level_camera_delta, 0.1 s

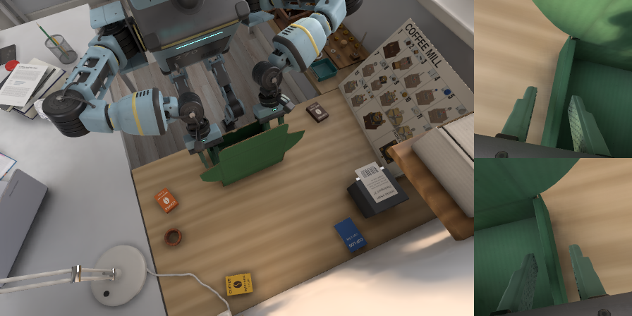R -126 742 316, 18 89 -41, -92 0 -40, 36. L 89 738 415, 17 89 -41, -91 -1 -40, 36. Base. Camera 816, -5 91 40, 100 6 0

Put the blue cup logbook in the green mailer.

R474473493504500502540 L533475518499500500540 B500500500
